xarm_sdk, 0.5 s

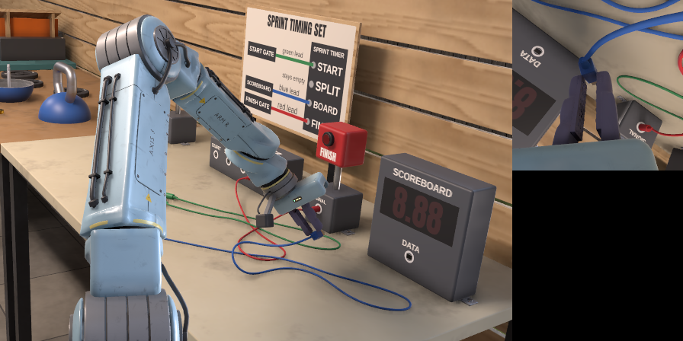R 557 259 82, 50 -37 -78, -42 68 -59, 12. Base. Camera -221 -594 552, 57 76 -30, 81 -58 8
arm.set_servo_cartesian([556.7, 258.9, 81.6, -142.8, 10.6, -140.2])
arm.set_gripper_position(139)
base.move(0.0, 0.0, 0.0)

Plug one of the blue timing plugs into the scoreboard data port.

arm.set_servo_cartesian([613.5, 189.1, 76.5, -118.3, 6.1, -150.7])
arm.set_gripper_position(0)
base.move(0.0, 0.2, 0.0)
